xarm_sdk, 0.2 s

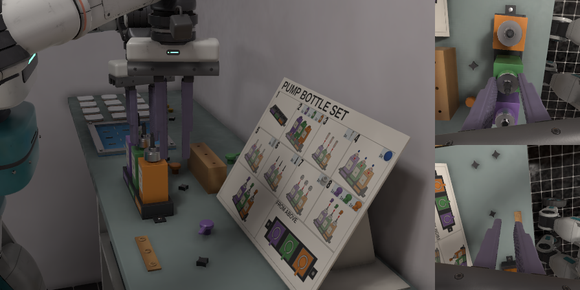R 390 -320 229, 0 0 -100, -99 14 0, 21. L 362 19 139, 1 0 -100, -94 -34 -1, 34. Base. Camera 307 -1092 509, 18 93 -33, 98 -18 2
right.set_servo_cartesian([390.2, -320.1, 229.1, -179.9, -0.1, -97.9])
right.set_gripper_position(141)
left.set_servo_cartesian([361.6, 19.0, 139.3, -179.7, -0.2, -70.3])
left.set_gripper_position(229)
base.move(0.0, 0.0, 0.0)

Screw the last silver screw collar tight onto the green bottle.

right.set_servo_cartesian([390.1, -320.2, 229.1, -179.9, -0.1, -97.9])
left.set_servo_cartesian([361.4, 19.1, 138.3, -179.9, -0.1, -70.2])
left.set_gripper_position(158)
base.move(-0.2, 0.0, 0.0)
